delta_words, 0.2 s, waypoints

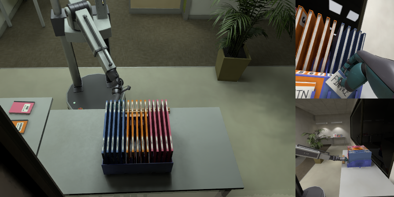R -151 1268 950, 26 66 -71, -36 -62 -70, 10, tips 15 27 122, 22 54 120, 4 50 116, -9 31 78, -18 32 70. Base. Camera 1359, 2 76 65, 100 -3 0

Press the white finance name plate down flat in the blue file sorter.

R near 1 tipaway 0 open 8t500499500i499511503m499506501r500500499l501500500 B500500500
